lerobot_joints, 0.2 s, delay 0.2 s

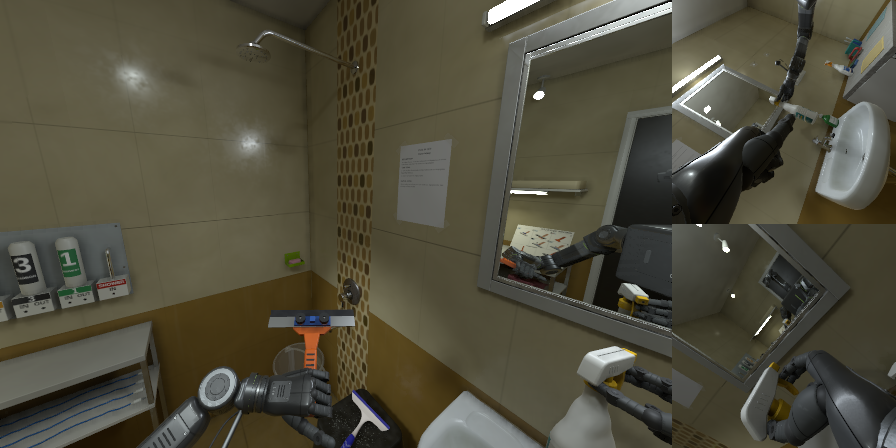R joints 111 79 -126 131 162 54 18, 504 -302 1229, 82 58 0, 58 -82 0, 56, tips 13 9 124, 23 79 126, 5 81 126, -10 43 56, -22 42 51. L joints 12 44 -9 110 111 -55 -83, 432 159 1069, 50 -56 -66, 7 78 -62, 0, tips 69 -93 79, 22 -43 72, 5 -38 68, -11 -38 68, -29 -47 77. Torso joints 396. Base. Head 18 11. Camera 80 27 1543, 93 31 -20, 32 -95 0
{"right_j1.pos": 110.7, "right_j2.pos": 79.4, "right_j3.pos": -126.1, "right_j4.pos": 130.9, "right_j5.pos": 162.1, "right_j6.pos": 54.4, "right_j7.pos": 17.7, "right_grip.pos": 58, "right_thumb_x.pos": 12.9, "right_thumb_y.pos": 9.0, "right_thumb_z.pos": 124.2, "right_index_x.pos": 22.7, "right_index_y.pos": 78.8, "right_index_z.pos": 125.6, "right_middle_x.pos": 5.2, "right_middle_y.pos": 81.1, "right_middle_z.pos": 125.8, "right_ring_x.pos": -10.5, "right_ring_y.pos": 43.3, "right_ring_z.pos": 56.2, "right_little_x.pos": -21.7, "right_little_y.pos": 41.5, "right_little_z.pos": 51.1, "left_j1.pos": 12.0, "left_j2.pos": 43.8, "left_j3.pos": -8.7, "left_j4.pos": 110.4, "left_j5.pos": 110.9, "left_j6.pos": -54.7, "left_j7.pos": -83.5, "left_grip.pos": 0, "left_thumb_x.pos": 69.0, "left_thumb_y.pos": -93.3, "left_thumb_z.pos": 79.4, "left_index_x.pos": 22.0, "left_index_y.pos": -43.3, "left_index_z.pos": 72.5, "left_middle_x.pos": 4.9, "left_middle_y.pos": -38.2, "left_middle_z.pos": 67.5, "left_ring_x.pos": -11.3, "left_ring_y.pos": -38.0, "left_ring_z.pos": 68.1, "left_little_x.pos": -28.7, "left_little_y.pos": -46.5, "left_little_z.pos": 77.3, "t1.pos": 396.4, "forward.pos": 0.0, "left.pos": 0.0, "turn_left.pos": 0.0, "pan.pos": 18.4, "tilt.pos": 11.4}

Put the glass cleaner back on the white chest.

{"right_j1.pos": 111.0, "right_j2.pos": 79.5, "right_j3.pos": -126.0, "right_j4.pos": 131.0, "right_j5.pos": 162.7, "right_j6.pos": 54.3, "right_j7.pos": 17.5, "right_grip.pos": 42, "right_thumb_x.pos": 20.9, "right_thumb_y.pos": 25.6, "right_thumb_z.pos": 123.3, "right_index_x.pos": 22.3, "right_index_y.pos": 73.6, "right_index_z.pos": 125.2, "right_middle_x.pos": 5.0, "right_middle_y.pos": 72.2, "right_middle_z.pos": 123.8, "right_ring_x.pos": -10.7, "right_ring_y.pos": 43.5, "right_ring_z.pos": 56.0, "right_little_x.pos": -21.3, "right_little_y.pos": 41.5, "right_little_z.pos": 51.0, "left_j1.pos": 12.0, "left_j2.pos": 43.9, "left_j3.pos": -8.6, "left_j4.pos": 110.5, "left_j5.pos": 110.7, "left_j6.pos": -54.7, "left_j7.pos": -83.6, "left_grip.pos": 0, "left_thumb_x.pos": 64.5, "left_thumb_y.pos": -95.9, "left_thumb_z.pos": 79.6, "left_index_x.pos": 22.8, "left_index_y.pos": -43.5, "left_index_z.pos": 68.0, "left_middle_x.pos": 5.2, "left_middle_y.pos": -40.4, "left_middle_z.pos": 61.8, "left_ring_x.pos": -11.4, "left_ring_y.pos": -38.5, "left_ring_z.pos": 64.4, "left_little_x.pos": -28.8, "left_little_y.pos": -46.5, "left_little_z.pos": 75.6, "t1.pos": 396.5, "forward.pos": -1.0, "left.pos": -2.1, "turn_left.pos": 1.1, "pan.pos": 18.3, "tilt.pos": 11.4}
